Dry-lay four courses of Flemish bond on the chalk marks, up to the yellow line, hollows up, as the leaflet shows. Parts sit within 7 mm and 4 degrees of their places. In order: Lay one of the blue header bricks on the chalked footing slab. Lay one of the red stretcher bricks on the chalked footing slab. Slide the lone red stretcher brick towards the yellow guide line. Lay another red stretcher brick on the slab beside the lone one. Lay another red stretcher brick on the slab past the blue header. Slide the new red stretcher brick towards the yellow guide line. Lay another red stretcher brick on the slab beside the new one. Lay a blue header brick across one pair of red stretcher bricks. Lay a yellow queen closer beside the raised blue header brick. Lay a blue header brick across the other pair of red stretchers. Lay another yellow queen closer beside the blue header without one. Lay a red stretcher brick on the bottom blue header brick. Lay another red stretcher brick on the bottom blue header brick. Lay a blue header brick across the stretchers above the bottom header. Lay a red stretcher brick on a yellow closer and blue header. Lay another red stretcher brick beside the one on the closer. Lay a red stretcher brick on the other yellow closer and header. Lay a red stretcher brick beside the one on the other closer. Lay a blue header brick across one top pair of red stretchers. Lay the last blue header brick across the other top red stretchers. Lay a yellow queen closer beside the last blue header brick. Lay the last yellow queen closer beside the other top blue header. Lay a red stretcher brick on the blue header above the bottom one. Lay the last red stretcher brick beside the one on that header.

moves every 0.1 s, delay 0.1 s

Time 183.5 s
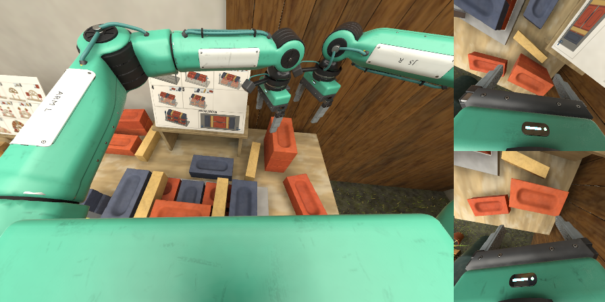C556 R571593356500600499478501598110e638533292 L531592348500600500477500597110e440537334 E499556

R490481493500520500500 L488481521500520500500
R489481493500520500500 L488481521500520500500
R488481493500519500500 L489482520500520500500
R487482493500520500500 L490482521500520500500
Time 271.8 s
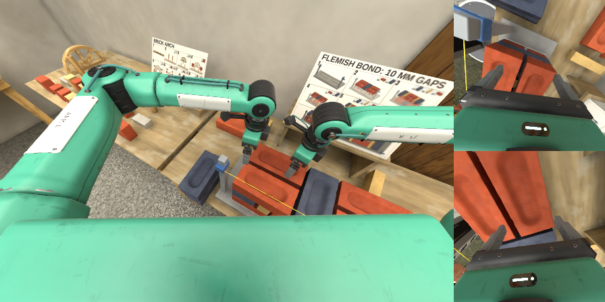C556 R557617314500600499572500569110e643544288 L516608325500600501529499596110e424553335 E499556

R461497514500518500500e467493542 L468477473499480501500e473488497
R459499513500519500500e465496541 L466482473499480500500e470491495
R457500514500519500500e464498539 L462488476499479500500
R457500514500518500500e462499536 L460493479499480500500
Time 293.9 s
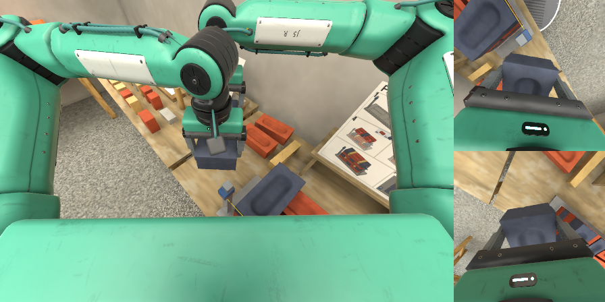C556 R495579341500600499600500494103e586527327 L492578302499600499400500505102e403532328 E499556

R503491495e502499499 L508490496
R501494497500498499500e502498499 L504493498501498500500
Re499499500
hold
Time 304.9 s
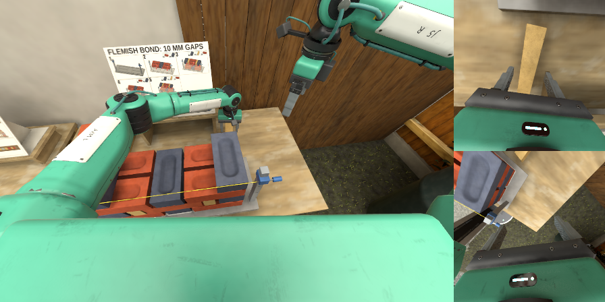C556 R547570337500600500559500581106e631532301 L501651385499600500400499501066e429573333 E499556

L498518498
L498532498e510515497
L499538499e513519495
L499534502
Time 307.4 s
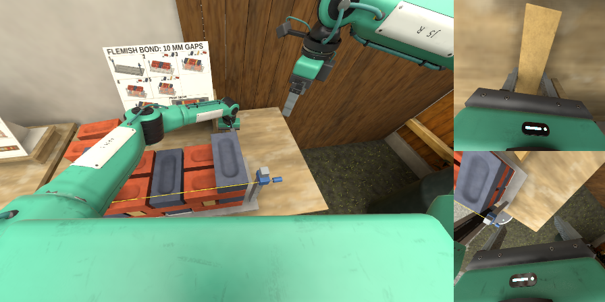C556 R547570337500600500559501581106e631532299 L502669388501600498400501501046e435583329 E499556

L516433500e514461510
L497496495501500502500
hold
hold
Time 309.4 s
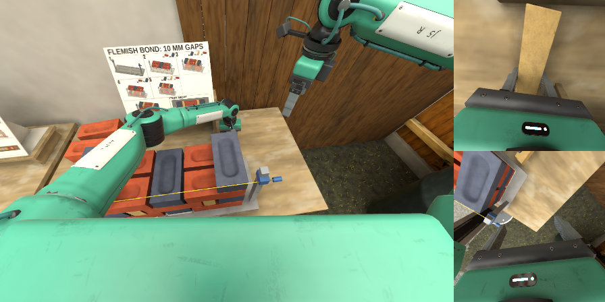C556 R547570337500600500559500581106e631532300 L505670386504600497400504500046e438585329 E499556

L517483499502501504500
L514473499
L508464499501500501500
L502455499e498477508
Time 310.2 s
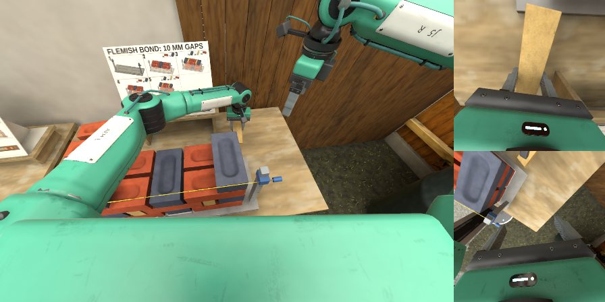C556 R547570337500600500559500581106e630532300 L511646386499600500400499501046e438572333 E499556

L486438497500499500500e483469504
L484439495500499500500e481470502
L483440494500498500500e482471501
Re499500501 L482440493e481470499
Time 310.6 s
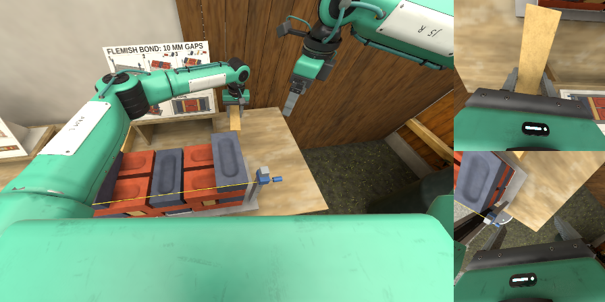C556 R547570337500600500559500581106e630532300 L506620385499600499400499499046e427556334 E499556

L482441489501498500500e480471498
L481444483501498500500e477472496
L479449474500498499500e472475494
L477460463499498499500e467482492
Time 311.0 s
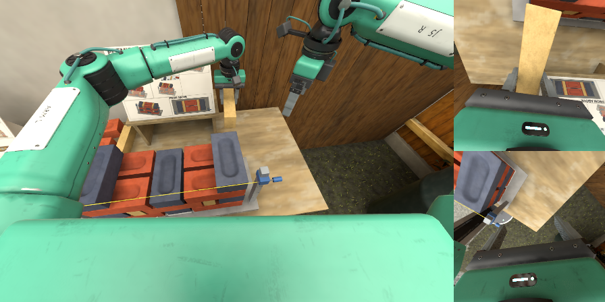C556 R547570337500600500559500581106e631531300 L500600381499600500400499497046e420547334 E499556

L476471453500497500500e463489490
L477482448e464493489
L478489445500498500500e465496488
L478494444499498500500e466498487
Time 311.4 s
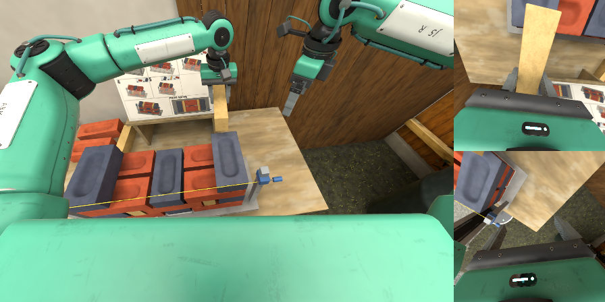C556 R547570337500600500559500581106e631532300 L491589364499600501400499494046e405542330 E499556

L478497443499497500500e469500487
L479499444e471501487
L480501445499498500500e473501487
L483504448499498500500e479502489
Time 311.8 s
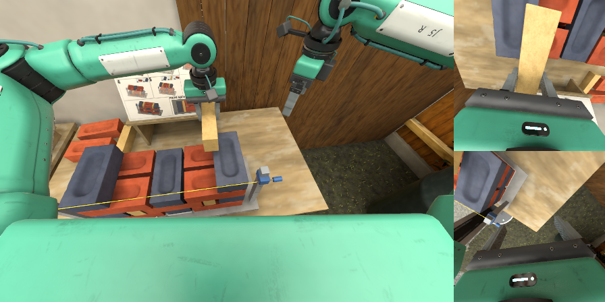C556 R547570337500600500559500581106e631532300 L482589342499600500401499490046e392541325 E499556

L486505456499498500500e484503491
L490504467e487502493
L493502477500499500500e491501495
L496500485e496502498
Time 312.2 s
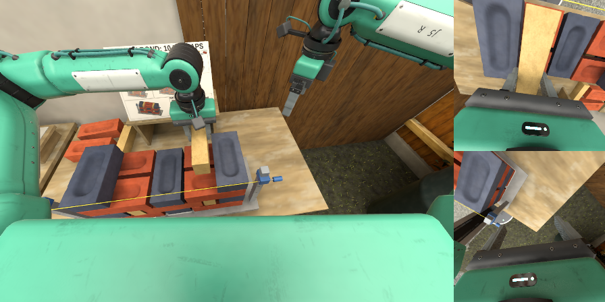C556 R547570337500600500559500581106e631532301 L475592323499600500401499488046e384542321 E499556

L498499490e497502499
Le500501500
hold
hold
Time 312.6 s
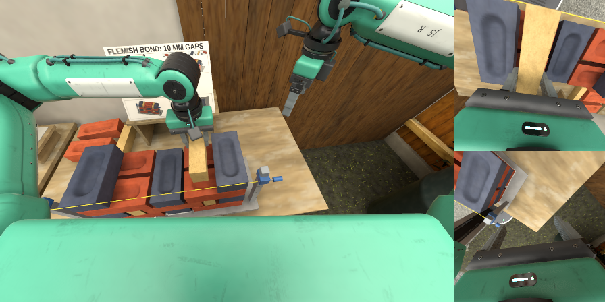C556 R547570337500600500559500581106e631532301 L474594320499600500401499487046e383543321 E499556

hold
L500505499
L500515498
L500527493e499515501
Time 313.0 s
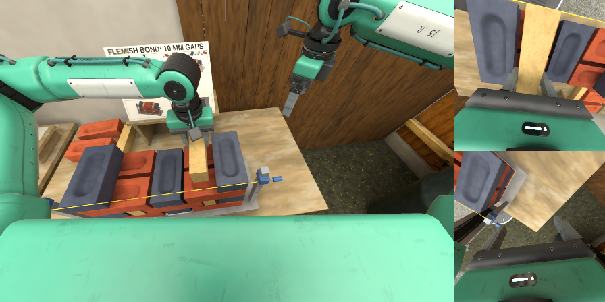C556 R547570337500600500559500581106e631532301 L474596320499600500401499487046e383545321 E499556

L501533490e502520502
L503532490499500500500e504518503
L505524494e505512504
L504515497
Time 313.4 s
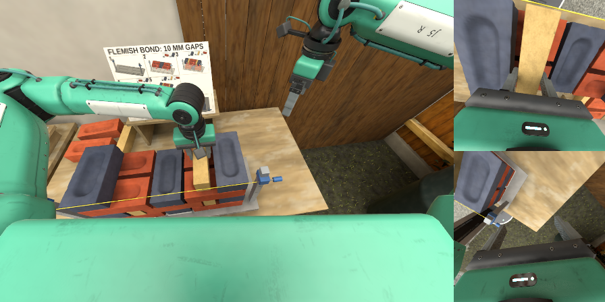C556 R547570337500600500559500581106e631532300 L475610317499600499401499487046e385552322 E499556

L503512498500500500510
L501506499500500500503
hold
hold
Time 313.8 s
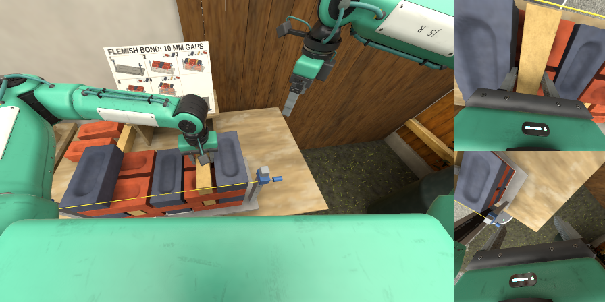C556 R547570338500600500559500581106e631532301 L476615318499600499401499487049e385555323 E499556

hold
hold
hold
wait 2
L500483499
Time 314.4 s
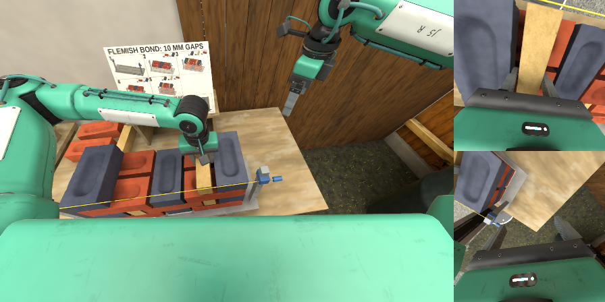C556 R547570338500600500559500581106e631532301 L476615318499600499401499487049e385555323 E499556

L497467500
L485465505
L471474511501500500517
L458487517
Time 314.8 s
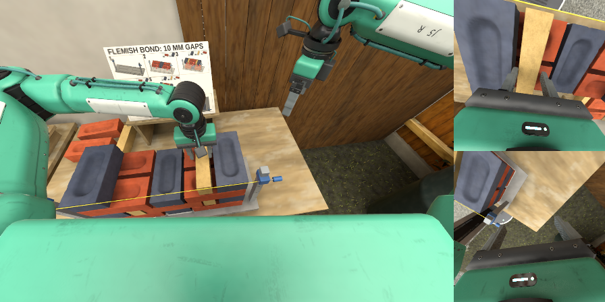C556 R547570338500600500559500581106e631532301 L474605318499600499401499487049e382549321 E499556

L450497520500501500500
L447505521
L448510520e464505464
L449514520e468506465
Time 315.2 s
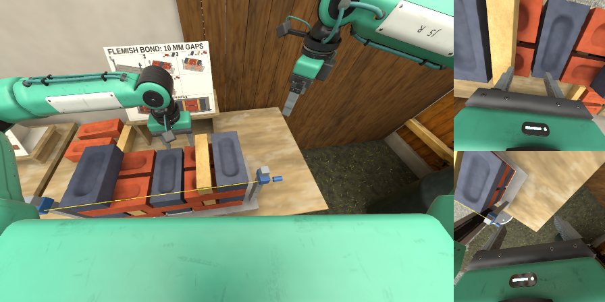C556 R547570338500600500559500581106e631532301 L455603327500600499401500488066e366549308 E499556

L451515520e474507468
L450516520e476507468
L450517520e480506471
L450517520501501500500
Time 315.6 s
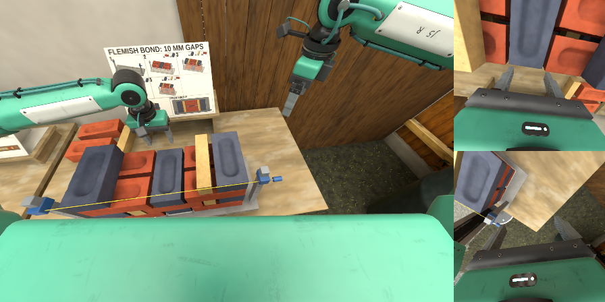C556 R547570338500600500559500581106e631532301 L432610337500600499401499488066e351552291 E499556

L451517520
L450518519
L451518519
L451519520500501501500
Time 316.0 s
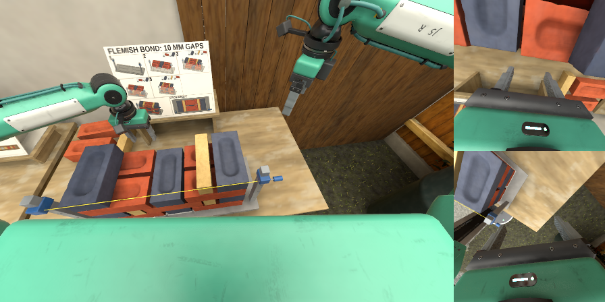C556 R547569338500600500559500581106e631531301 L414617345500600499401500489066e346554283 E499556

L452518520e496503491
L452519520e497500494
L452519519
L452519520
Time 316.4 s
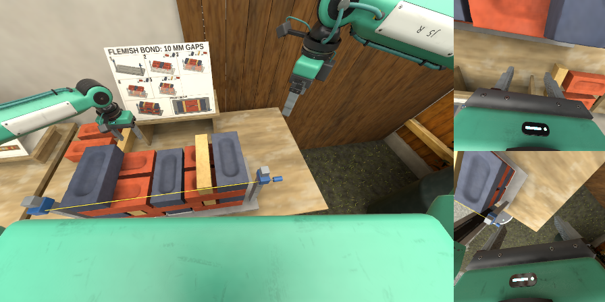C556 R547570338500600500559500581106e631532301 L391627355500600499400500490066e343556277 E499556

L453518521
L454520522501501501500
L455521524
L458522527
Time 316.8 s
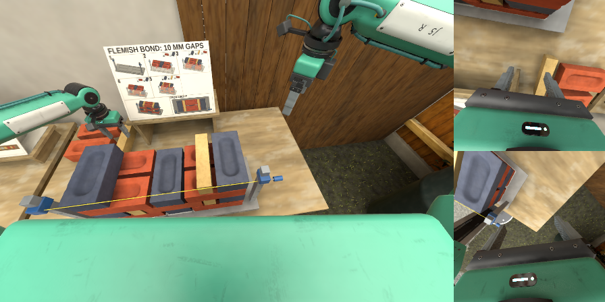C556 R547569338500600500559500581106e631531301 L371635364500600499400500491066e345559279 E499556

L462523530
L470524531e519511532
L479522531
L487517526501501501500
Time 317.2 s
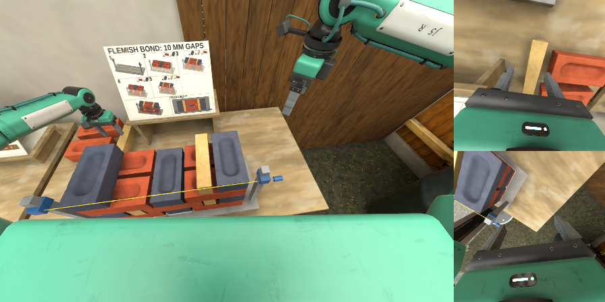C556 R547570338500600500559500581106e631532301 L357644375500600499400500491066e349563287 E499556

L493512518
L497506512
L498504508
hold
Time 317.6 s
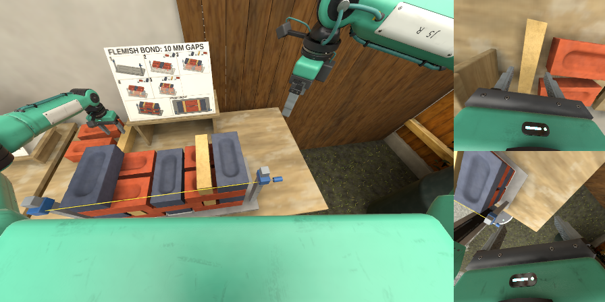C556 R547570337500600500559500581106e631532301 L352651384500600499400500492066e356568295 E499556

hold
hold
hold
hold
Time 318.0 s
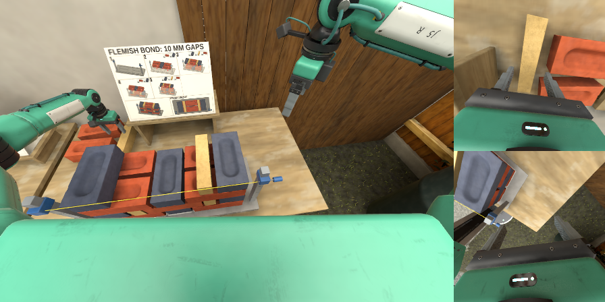C556 R547570338500600500559500581106e631532301 L352652385499600500400499492066e357568296 E499556

hold
hold
L502498499
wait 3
L500506499
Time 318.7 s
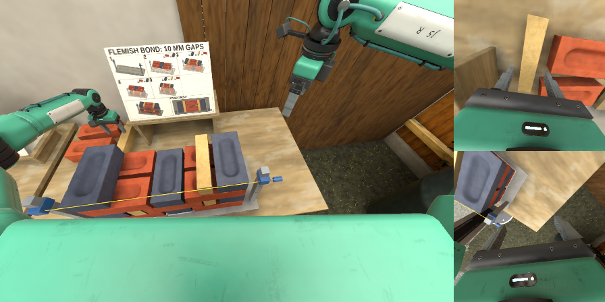C556 R547570338500600500559500581106e631532301 L352652385499600500400499492066e357568296 E499556

L500515499
L500527499
L500533499
L501532498
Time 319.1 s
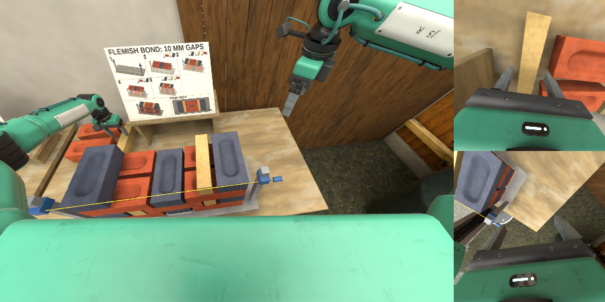C556 R547570338500600500559500581106e631532301 L352662385500600499400499492066e360574299 E499556

L501525498
L501517498
L500511499
L500505499
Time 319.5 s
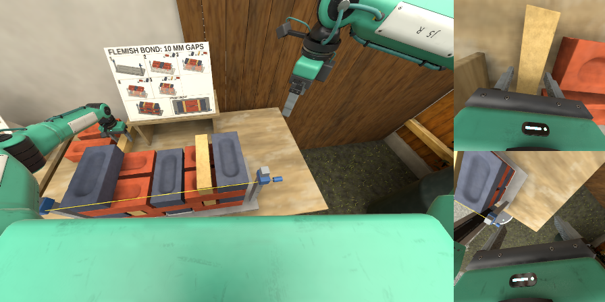C556 R547570338500600500559500581106e631532301 L352671385499600499400499492066e363579300 E499556

hold
hold
L501498499500500500460
L501498499500500500460
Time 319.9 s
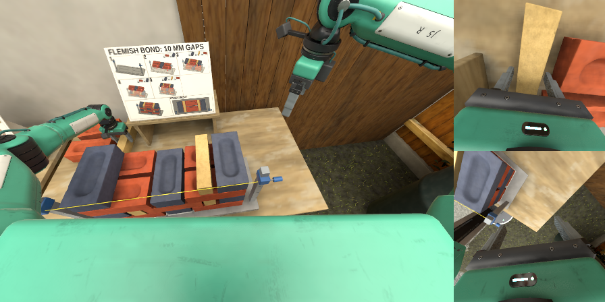C556 R547570338500600500559500581106e631532301 L352671385499600499400499492051e363579300 E499556

L501498499500500500460
L501498499500500500490e503498505
L501498499500500500490
L501498499500500500490
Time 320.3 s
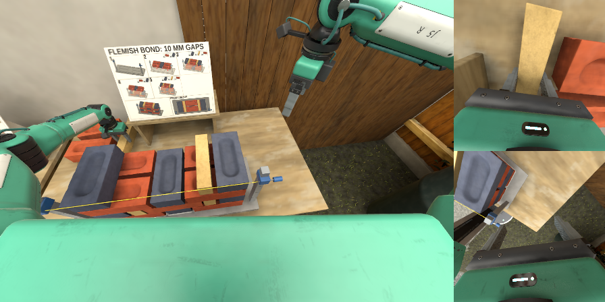C556 R547570338500600500559500581106e631532301 L352671385500600499400500492046e363578301 E499556

hold
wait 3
L501490499
L501479498
L503461496
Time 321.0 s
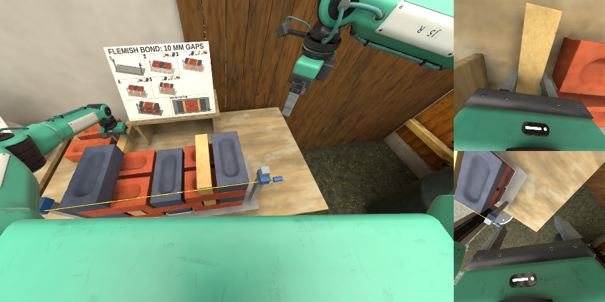C556 R547570337500600500559500581106e632532300 L352670384500600499400500492046e363577300 E499556

L507447493
L510437490501499500500
L511437488e482472483
L512438487501498500500e484473484
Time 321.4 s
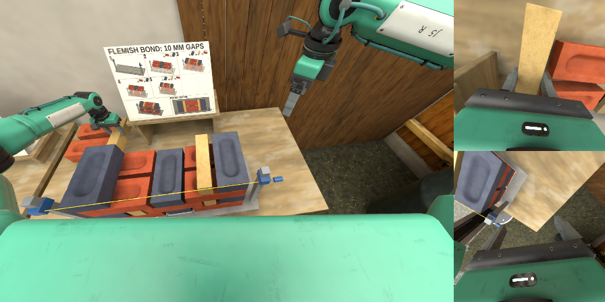C556 R547570337500600500559500581106e632532300 L355650381499600499400499491046e355568294 E499556

L514442486e487477484
L515441486500499500500e490480487
L515441485500499500500e491481486
L515442485e492483486
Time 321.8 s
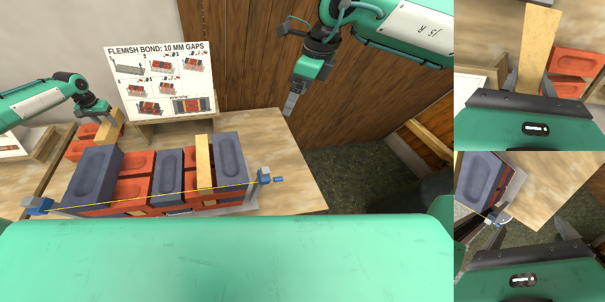C556 R547570337500600500559500581106e632532300 L360628376499600499401499489046e349558286 E499556

L516442484501498500500e493484488
L518442482e494486488
L519444480e495485488
L522448476500499499500
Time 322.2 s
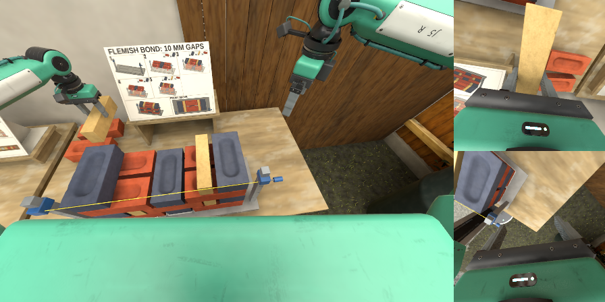C556 R547570337500600500559500581106e632532300 L367604367499600500401499487046e344550278 E499556

L526452471
L531463465
L534473460
L536483456500500500500
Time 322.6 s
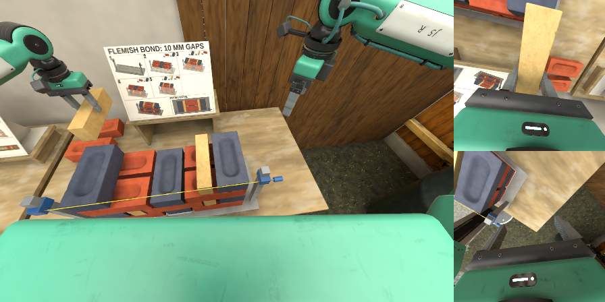C556 R547570337500600500559500581106e632532300 L378590354500600499401499486046e341548270 E499556

L537489455
L537494455
L537496454
L537498454
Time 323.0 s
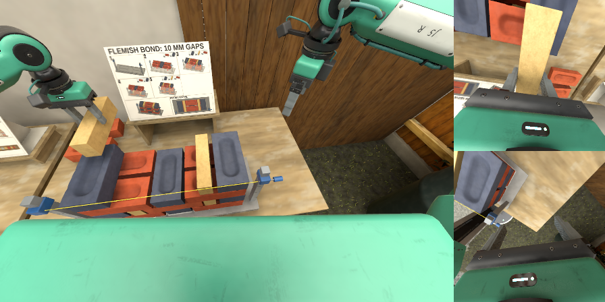C556 R547570338500600500559500581106e631532301 L391589338499600500401499486046e339548264 E499556

L536501454
L532503458e498499491
L527503463500501499500e498497491
L521503471
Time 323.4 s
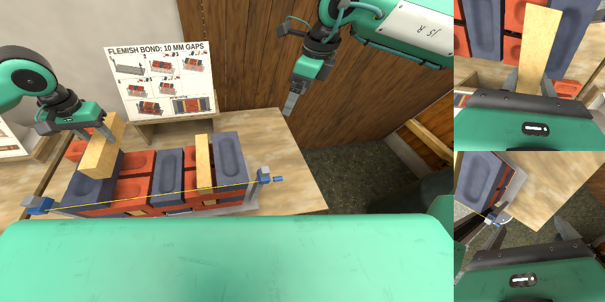C556 R547570338500600500559500581106e631532301 L405592318499600500401499486046e337549257 E499556

L515502479
L510500486
L507499491
L504498495
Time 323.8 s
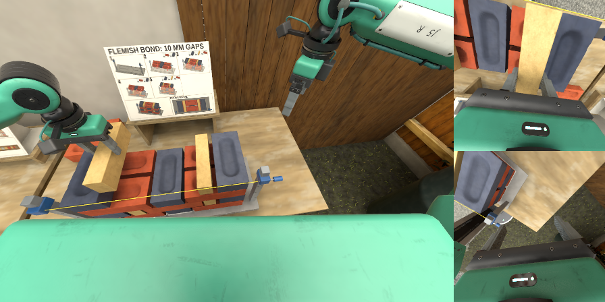C556 R547570338500600500559500581106e631532301 L409594312500600500401500487046e337549256 E499556

hold
hold
L501504498
L501514497
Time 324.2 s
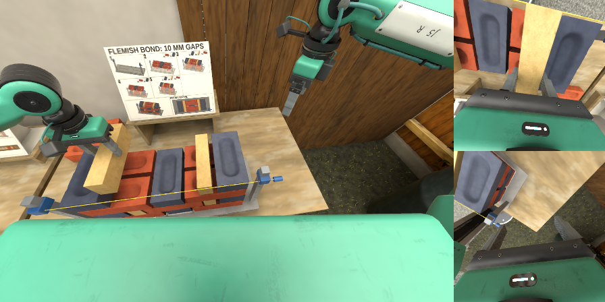C556 R547570338500600500559500581106e631532301 L409595312500600500401500487046e336549256 E499556

L501526493499501500500
L501533489
L499531489
L497524492
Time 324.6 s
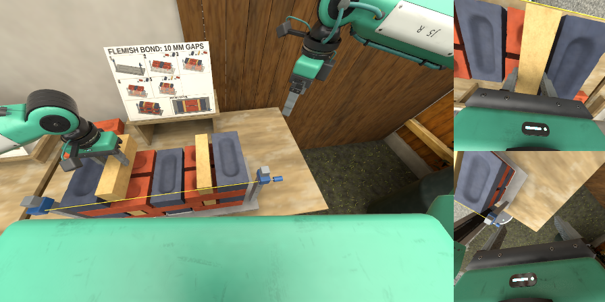C556 R547570338500600500559500581106e631532301 L409608309500600499401500487046e336551254 E499556

L497515496
L499512498500499500510
L500505499500500500503
hold
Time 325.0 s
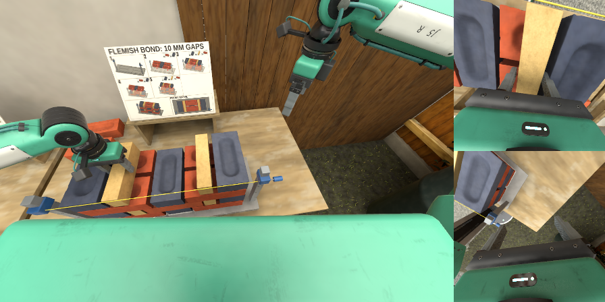C556 R547570338500600500559500581106e631532301 L408615309500600499401500487049e335553252 E499556

hold
hold
hold
hold
hold
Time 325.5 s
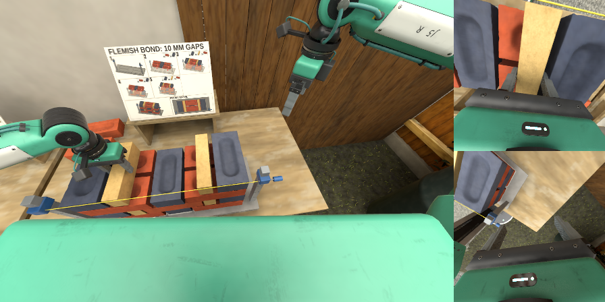C556 R547570338500600500559500581106e631532301 L407616309500600499401500487049e335553252 E499556

hold
R500499499500500500505 L501482499
L501466500
R496502500500499500500 L505460505500505500500
R491506502500497500500 L511464511500511500540
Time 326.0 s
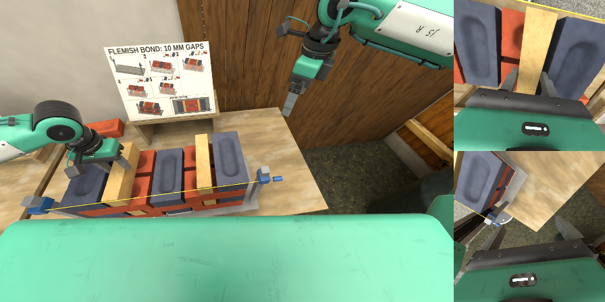C556 R547570338500600500559500581110e631532301 L408609309500600499401500487049e335552251 E499556

R485510504500496500500 L515473517500516500540
R482512506500495500500 L517484519500519500540e509490534
R482511505500495500500 L518493519500520500533e509493534
R482511504501495500500 L519495519501520500500e510495533
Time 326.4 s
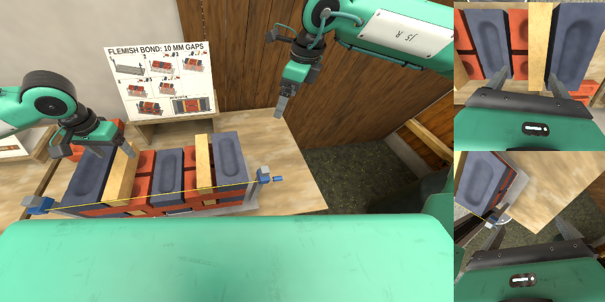C556 R541574340500600499554500584110e627533306 L413598315500600499400500508095e338549262 E499556

R482511503501495500500 L519499518500519500500e510498532
R481512504500495500500 L519500518500520500500e512498532
R481511505500495501500 L519501519500520500500e512497530
R482512505500495501500 L518502519501520500500
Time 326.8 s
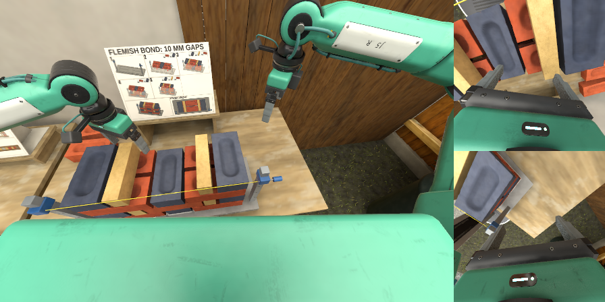C556 R533579342501600500548500588110e620534312 L421598323499600499407500537109e342548275 E499556

R482511504500495500500 L518501518501519500500
R482510504500495500500 L519501518501519500500
R481511504501495500500 L519502518500520500500
R482512504501495501500 L519502519500520500500
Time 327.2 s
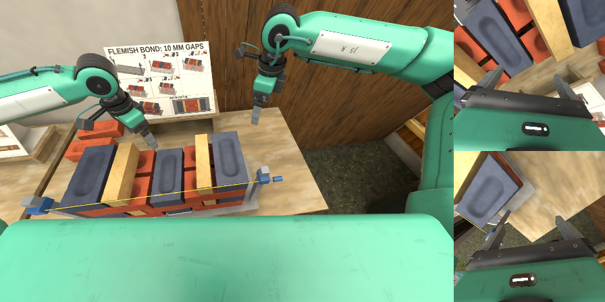C556 R526584345500600499541501591110e614536317 L428598331499600499421500561109e348547286 E499556

R482511504500495501500 L518502519500520499500
R482511505500495500500 L519502519501520499500
R481512505500495500500 L519501519501520500500
R481512504500495500500 L518501519501519500500
